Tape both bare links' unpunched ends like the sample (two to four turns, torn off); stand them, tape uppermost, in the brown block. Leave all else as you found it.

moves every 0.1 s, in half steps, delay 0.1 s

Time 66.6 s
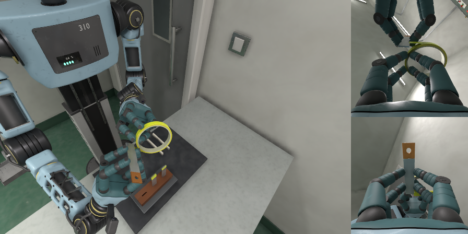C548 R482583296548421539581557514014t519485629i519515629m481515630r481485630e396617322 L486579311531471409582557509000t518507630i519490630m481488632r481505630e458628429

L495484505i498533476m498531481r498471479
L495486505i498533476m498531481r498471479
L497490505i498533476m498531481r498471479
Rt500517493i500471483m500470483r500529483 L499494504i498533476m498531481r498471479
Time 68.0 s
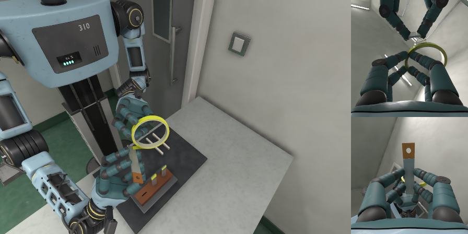C548 R483588297555430546576564506014t519485630i519514629m481515630r481485630e393616318 L482575311525470408591541511000t518507630i519490630m481488632r481505630e470627429

R521536503476508532500 L419530488525506423500i498533476m498531481r498471479
R522526499484510531500 L419556486523504422500i498533476m498531481r498471479e569478500
R522518499494510527500 L431574484520502420500i498533476m498531481r498471479
R520510497499510522500 L447586482518498420500i498533476m498531481r498471479
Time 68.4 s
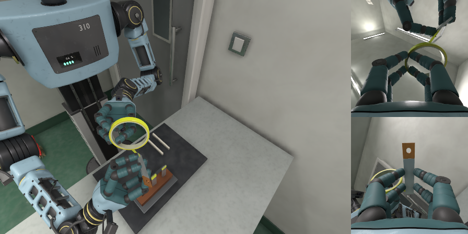C548 R487594296569448551563577493014t519485630i519514629m481515630r481485630e388615315 L469581308510476403599495512000t518507630i519490630m481488632r481505630e482623429

R518504495503510520500 L465592479518496418500i498533476m498531481r498471479
R513498494506508515500 L483594480518494416500i498533476m498531481r498471479
R511494494508508515500 L499594482520494416500i498533476m498531481r498471479
R507492495510506513500 L516592485520492414500i498533476m498531481r498471479
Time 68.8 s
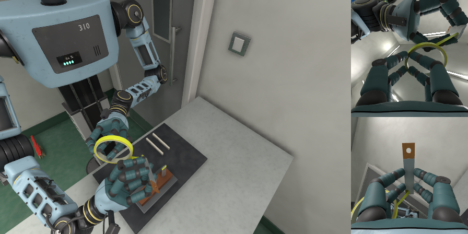C548 R491595295577456546553584492014t519485630i519514629m481515630r481485630e386616315 L463597304503483401584447512000t518507630i519490630m481488632r481505630e487621429

R503490495510504511500 L531586489518492414500i498533476m498531481r498471479
R497490496509502507500 L544582494516492415500i498533476m498531481r498471479
R493488497507500505500 L554574496513490413500i498533476m498531481r498471479e544472497
R491490497503500506500 L564564498511490413500i498533476m498531481r498471479e542472498
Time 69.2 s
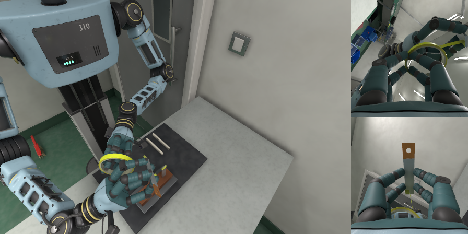C548 R491594294581458542548588496014t519485630i519514629m481515630r481485630e383616314 L468613301502492400545411508000t518507630i519490630m481488632r481505630e494617428

R488490500501498506500 L575552499509490412500i498533476m498531481r498471479e540472498
R486494500499496504500 L581540500507488412500i498533476m498531481r498471479e536472499
R484496500497496505500 L585526501505488412500i498533476m498531481r498471479e536472499
R484498498495496505500 L589512503503488413500i498533476m498531481r498471479e536470499
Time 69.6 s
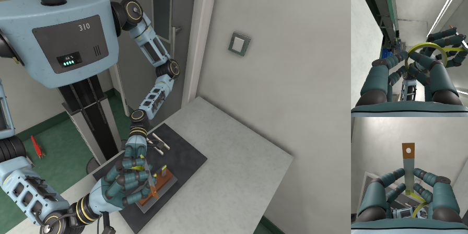C548 R489593293581461543545589497014t519485630i519514629m481515630r481485630e381615313 L481622301506495400493400504000t518507630i519490630m481488632r481505630e501612428

R484502498493498505500 L589498503501488413500i498533476m498531481r498471479e534468499
R484506498491500505500 L587484503499488411500i498533476m498531481r498471479e534468499
R486508500488502504500 L583470502499488411500i498533476m498531481r498471479e532466497
R486512498486502504500 L577460503497488411500i498533476m498531481r498471479
